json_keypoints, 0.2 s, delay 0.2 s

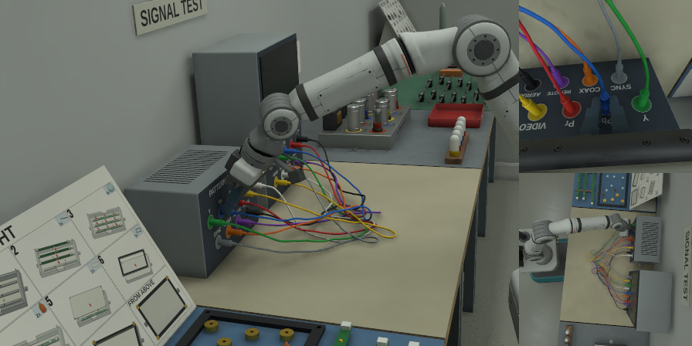R 731 74 116, 52 -8 -85, 16 99 0, 11. Camera 380 1316 631, 21 -92 -33, -98 -20 -7
{"arm": {"points": [668.5, 83.7, 217.9, 728.3, 59.1, 115.7, 733.1, 89.6, 115.8]}}

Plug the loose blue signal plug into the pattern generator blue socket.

{"arm": {"points": [667.5, 83.4, 219.1, 725.4, 52.5, 116.4, 732.4, 94.8, 116.5]}}
